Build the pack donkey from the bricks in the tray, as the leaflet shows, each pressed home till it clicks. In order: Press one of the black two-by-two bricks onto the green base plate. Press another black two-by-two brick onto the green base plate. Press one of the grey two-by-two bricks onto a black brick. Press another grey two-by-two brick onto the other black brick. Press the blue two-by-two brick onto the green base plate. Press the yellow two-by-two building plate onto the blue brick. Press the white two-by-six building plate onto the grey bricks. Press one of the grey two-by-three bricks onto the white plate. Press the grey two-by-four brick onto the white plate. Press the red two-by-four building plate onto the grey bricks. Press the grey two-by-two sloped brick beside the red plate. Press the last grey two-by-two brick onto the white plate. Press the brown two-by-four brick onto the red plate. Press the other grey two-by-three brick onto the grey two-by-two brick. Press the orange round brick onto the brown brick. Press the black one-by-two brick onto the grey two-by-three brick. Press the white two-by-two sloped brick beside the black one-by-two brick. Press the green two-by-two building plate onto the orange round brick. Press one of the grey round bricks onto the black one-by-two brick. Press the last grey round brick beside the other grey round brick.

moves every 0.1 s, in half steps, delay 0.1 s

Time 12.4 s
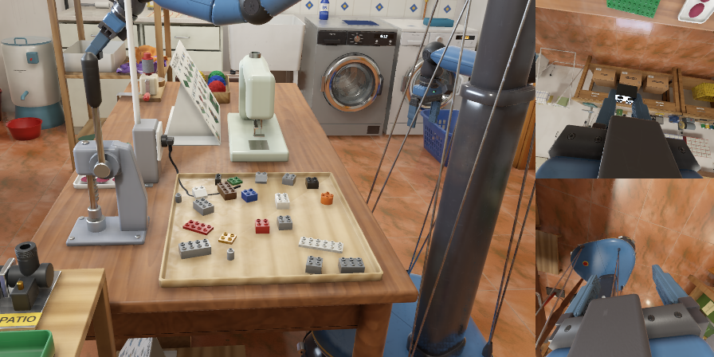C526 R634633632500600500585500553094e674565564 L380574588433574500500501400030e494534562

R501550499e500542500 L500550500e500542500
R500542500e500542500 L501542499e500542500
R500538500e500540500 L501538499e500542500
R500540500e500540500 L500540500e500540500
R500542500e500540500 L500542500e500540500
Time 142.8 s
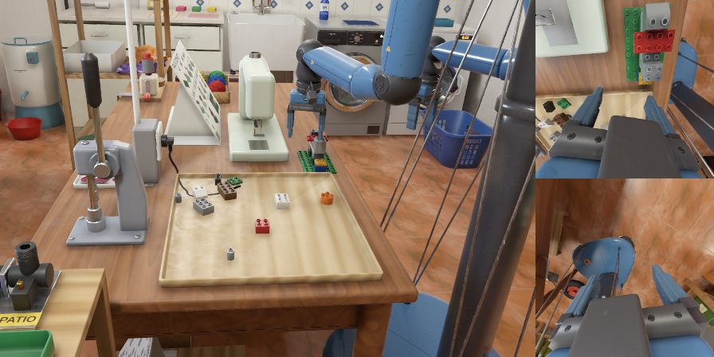C526 R623623604500600500574500568094e675557544 L530623570500600500599500483075e570564501

L397522418498556501500
L398522419499554503500
L398520419499554503500
L396520419499556503500
L397520418498556501500
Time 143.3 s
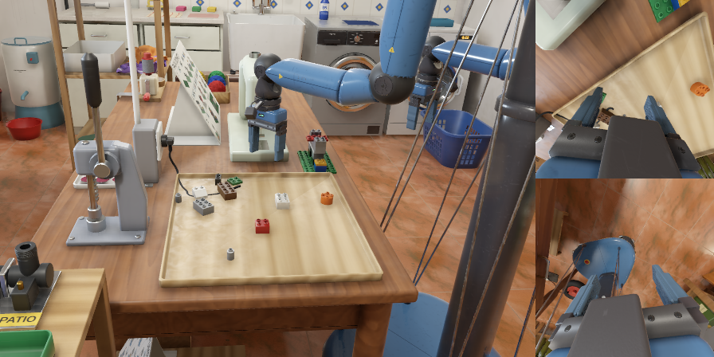C526 R623623604500600500574500568094e675557544 L500629546501600501574500433075e567564502

L403518423498552501500
L414518431499546503500
L438524453499534503500
L467526474498520501500
L487516487
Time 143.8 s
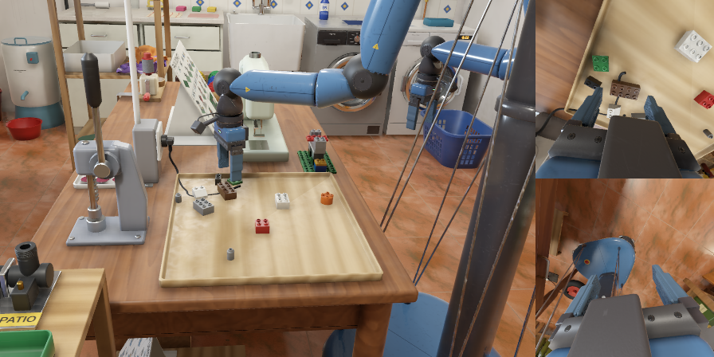C526 R623623604500600500574500568094e675557544 L478635529501600501541500409075e554562504

L495504496
hold
hold
L500524500
L500546500498500501500
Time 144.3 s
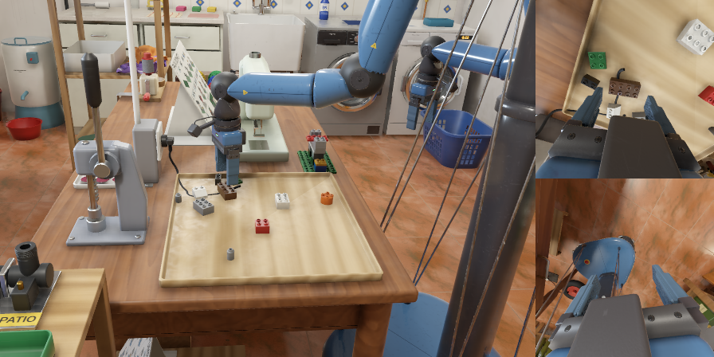C526 R623623604500600500574500568094e675557544 L477637528500600500539500408075e552562505

L501550502
L499542503
L498524501
hold
hold
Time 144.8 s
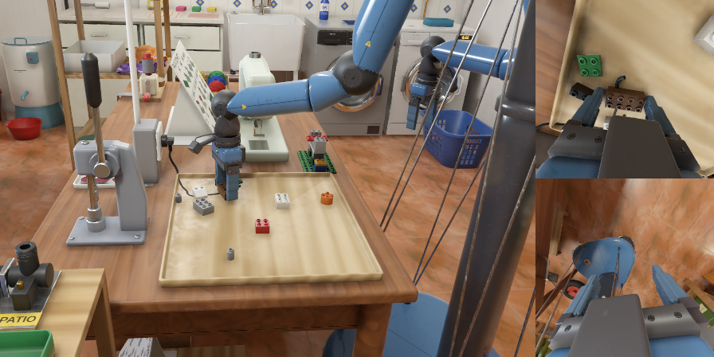C526 R623623604500600500574500568094e675557544 L477648529500600499539499408075e549561506

L502498499501500502476
hold
hold
hold
hold
